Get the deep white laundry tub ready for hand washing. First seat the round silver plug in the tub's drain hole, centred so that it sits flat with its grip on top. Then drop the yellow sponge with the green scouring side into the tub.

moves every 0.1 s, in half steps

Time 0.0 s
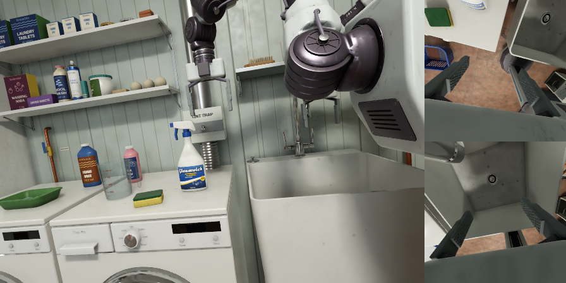C506 R601519459500600500599500487104e637421406 L499494416500600500599500486104e560405401

R502498496 L502498496
L499498498
L490502504500504504500
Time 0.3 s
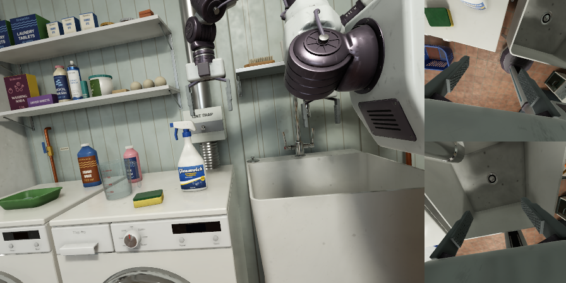C506 R601519459500600500599500487104e637421406 L499494416500600500599500486104e560405401

L476506510502510511500e494504509
R502500499 L456510520503518517500e488506512
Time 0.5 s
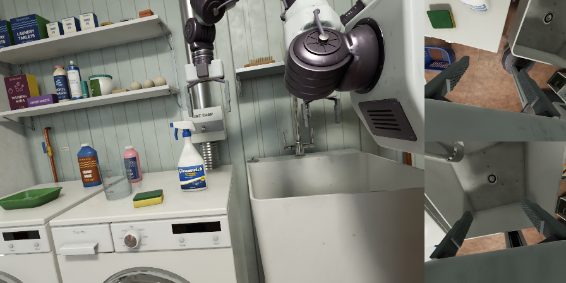C506 R601519459500600500599500487104e637421406 L497495418497600501599503484104e560405402

L436512530502528522500e481506514
L414514539500536531500e478512521
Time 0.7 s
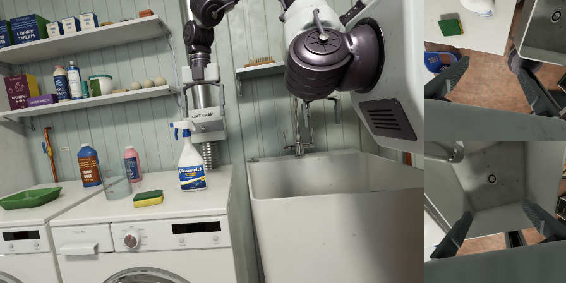C506 R601519459500600500599500487104e637421406 L491496420491600502597509476104e558405403

R501498497 L397512547500544538500e475514525
L384506555498552546500e475518527
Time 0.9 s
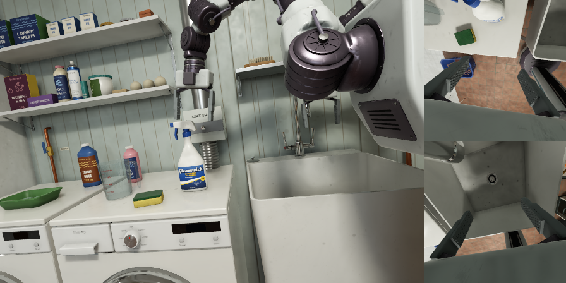C506 R601519459500600500599500487104e637421406 L481498425480598504591520462104e555407405

L374498562493558554500e471520530
L369490569486564561500e470522531
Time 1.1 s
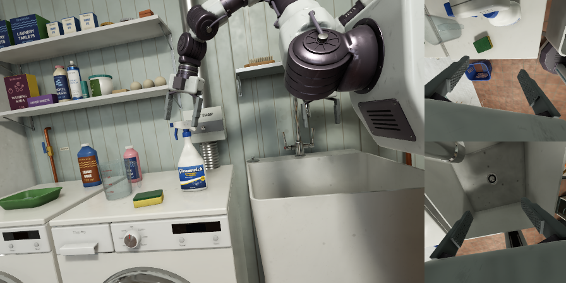C506 R601519459500600500599500487104e637421406 L469498431465593507577533446104e552408407

L366478576478568568500e468524532
L371464580471568572500e467526534
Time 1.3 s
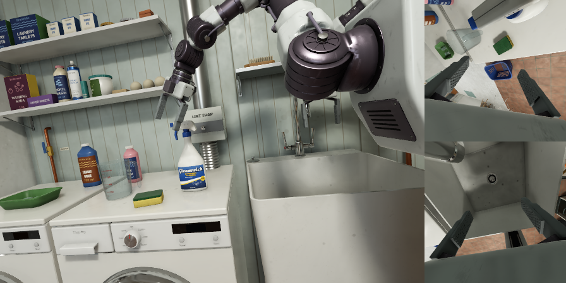C506 R601519459500600500599500487104e637421406 L456497438448585511555543428104e549410410

L377448583464568579500e467530534
L392434583459566582500e466530533
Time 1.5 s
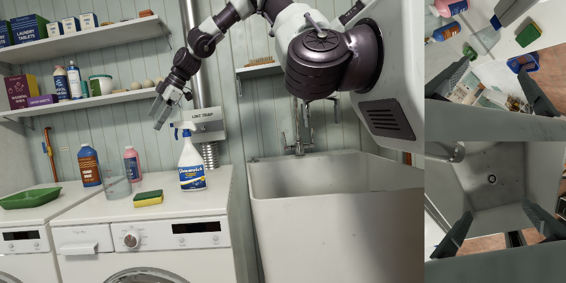C506 R601519459500600500599500487104e637421406 L446494445436575515534545417104e545412412

L411426581453560581500e467532530
L430418576449552581500e467532530
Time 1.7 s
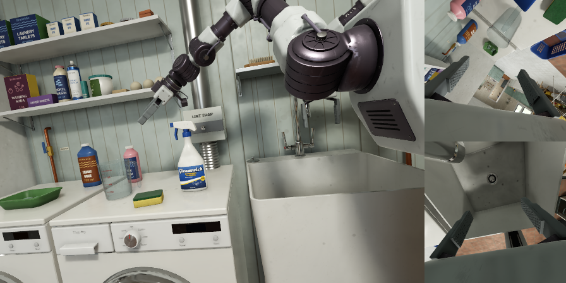C506 R601519459500600500599500487104e637421406 L434487455419554522497533406104e542415415

L447416570449544581500e468534529
L463418563448536576500e469532526
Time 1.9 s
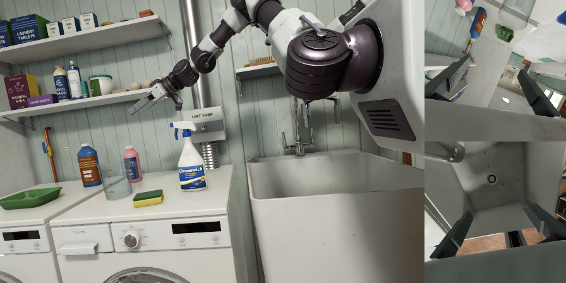C506 R601519459500600500599500487104e637421406 L428479462411536527475512404104e539417417

L477422554453526572500e470532523
L490428544456520565500e473528521
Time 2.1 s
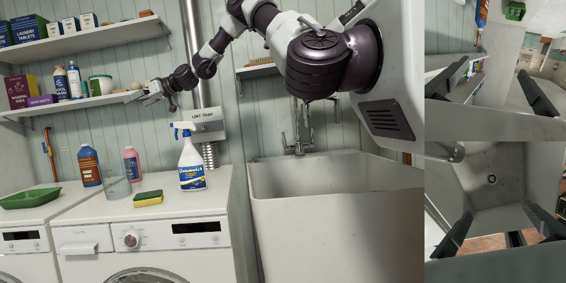C506 R601519459500600500599500487104e637421406 L425471468407519532466489407104e536420419

L499438533462514556500e478526518
L503448524469508545500e482522516
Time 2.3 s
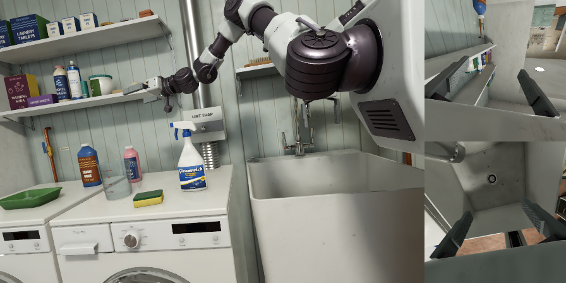C506 R601519459500600500599500487104e637421406 L425467471406509534465474410104e534421420

L506460517477504535500e485520514
L505470511484502524500e487516510
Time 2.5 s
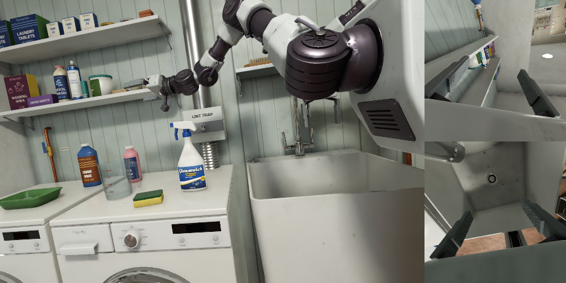C506 R601519459500600500599500487104e637421406 L425461474407497536468458415104e532423421

L505486504491502512500
L502492499
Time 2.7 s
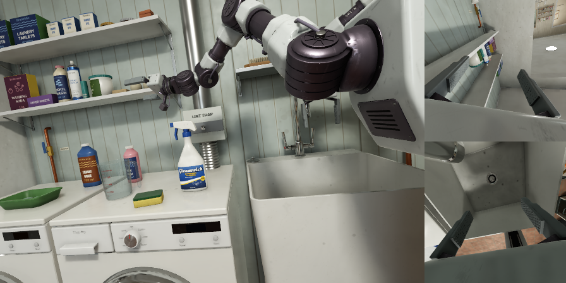C506 R601519459500600500599500487104e637421406 L425460475407494537470453417104e532423421

hold
L502496496
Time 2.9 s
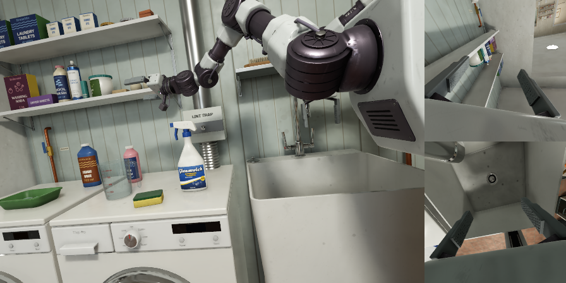C506 R601519459500600500599500487104e637421406 L425460475407494537470453417104e532423421

hold
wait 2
L504496495
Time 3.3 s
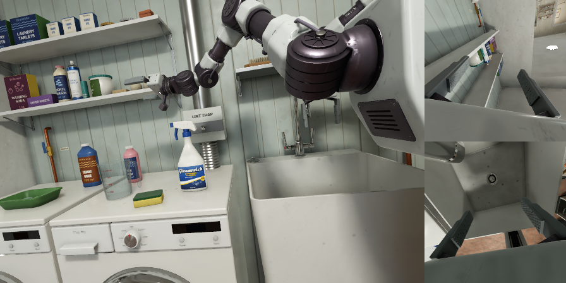C506 R601519459500600500599500487104e637421406 L425460475407494537470453417104e532423421

hold
L504494495
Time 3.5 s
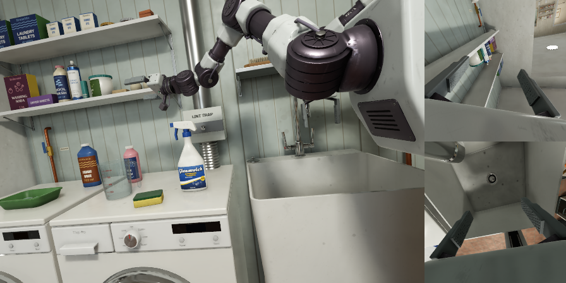C506 R601519459500600500599500487104e637421406 L425460475407494537470453417104e532423421

hold
hold
L502498496
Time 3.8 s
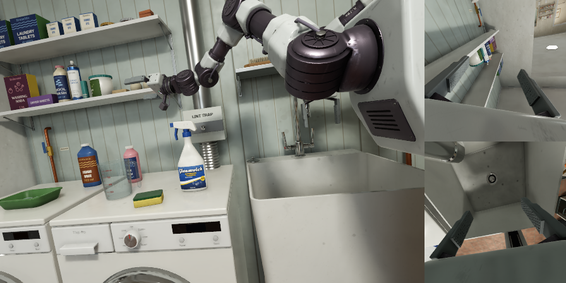C506 R601519459500600500599500487104e637421406 L426460475407494537470453417104e532423421

L504498495501500502460
L518494491496502509460e519512516
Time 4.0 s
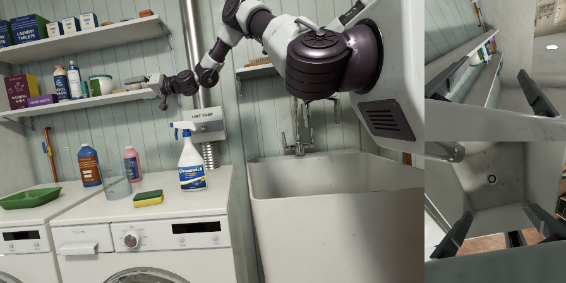C506 R601519459500600500599500487104e637421406 L426460474407493537470453417101e532423421

L533490489492506517460e543522528
L551486487487510525460e564534538
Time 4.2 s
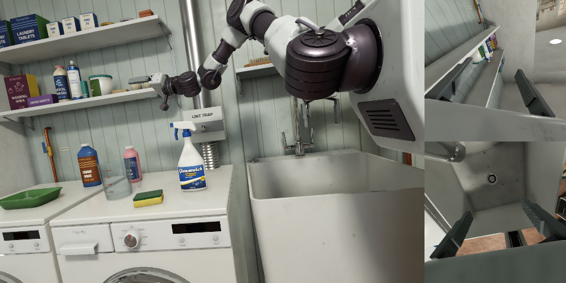C506 R601519459500600500599500487104e637421406 L428459474408490539471450419090e536424423

L563484487486512530460e571548546
L565486488482514535460e574564551
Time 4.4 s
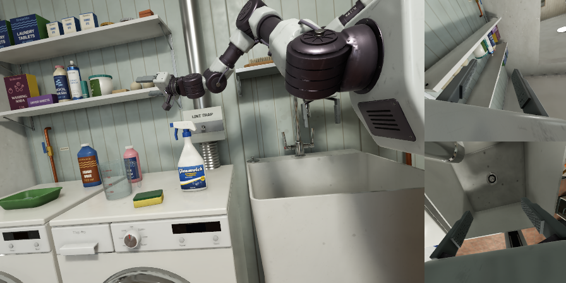C506 R601519459500600500599500487104e637421406 L434458473411483543473443422072e543428427

L563486492480516536464e571582555
L558488495479516534500e562590551
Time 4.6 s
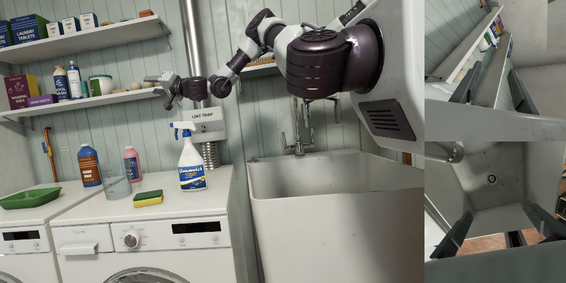C506 R601519459500600500599500487104e637421406 L441456472418475551477433429049e550435431

L557488498479514534500
L555492501479514534500
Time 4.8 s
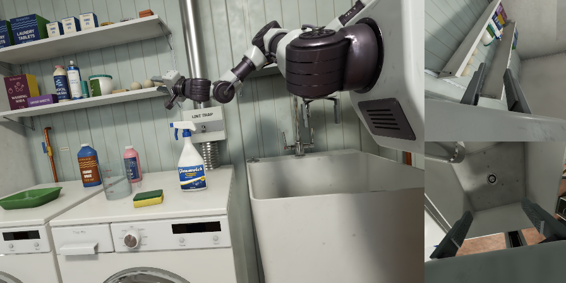C506 R601519459500600500599500487104e637421406 L447456472423470557482426436036e555443435

L554492504479514534500
L554494507476516534500
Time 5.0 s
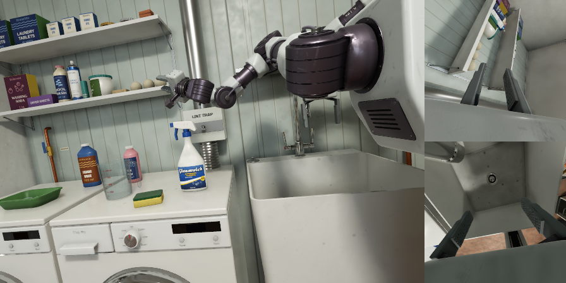C506 R601519459500600500599500487104e637421406 L452455472430467563487419442036e557449438

L556496510476516534500
L558500514476516534500e504606526
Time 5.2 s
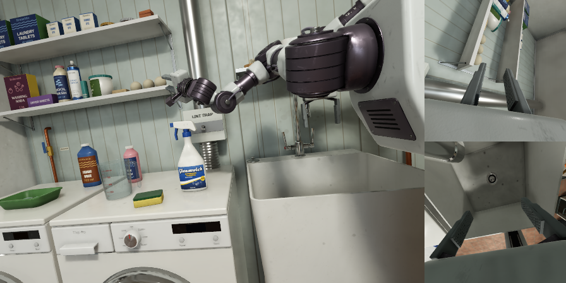C506 R601519459500600500599500487104e637421406 L457455474437465569493414450036e557456440

L559502515476514534500e509630523
L561506519475514532500e508640516
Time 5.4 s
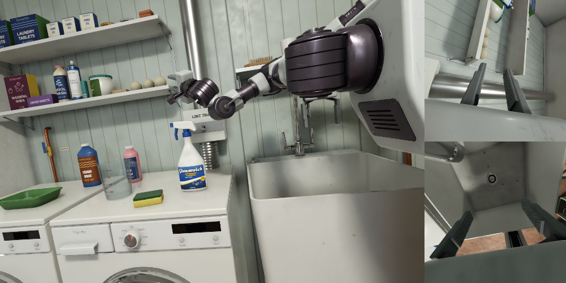C506 R601519459500600500599500487104e637421406 L462456476444465575500409458036e558468443

L560506522475514532500e497636507
L563512522475516532500e486636497
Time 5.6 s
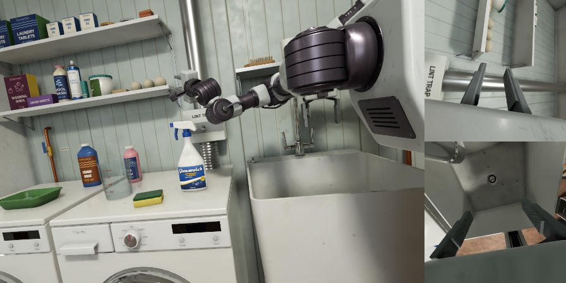C506 R601519459500600500599500487104e637421406 L468457478451467581508406466036e558481443

L564516524474516530500e475644487
L565518526474516530500e465652474
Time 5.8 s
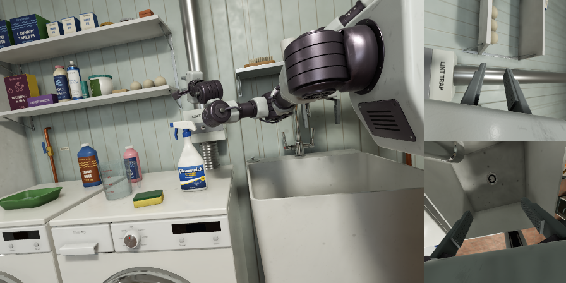C506 R601519459500600500599500487104e637421405 L474459481458470586516405475036e556494443

L566522527472516531500e455646465
L568528531472514531500e446630454
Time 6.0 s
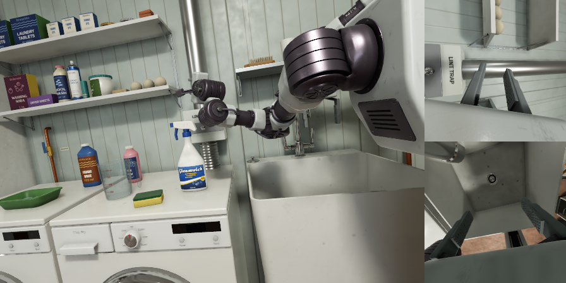C506 R601519459500600500599500487104e637421406 L479461483463474589522404481036e552508439

L569530532471514530500e438612449
L572534533471516530500e430596447
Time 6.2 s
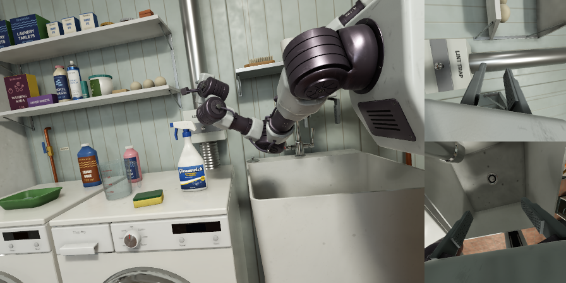C506 R601519459500600500599500487104e637421406 L486464487469480593531405489036e547520435

L569536532470516528500e419576449
L570540534470514528500e416560448
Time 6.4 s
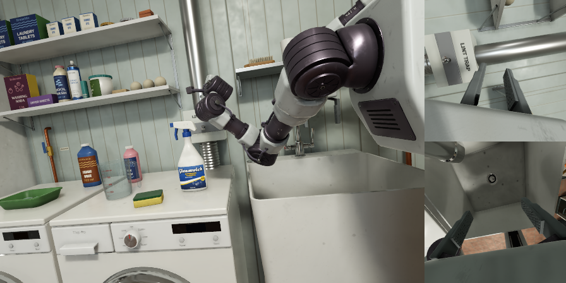C506 R601519459500600500599500487104e637421406 L494469492477489597541409499036e539527430

L570544537470514528500e413544450
L570550537470514528500e413524455
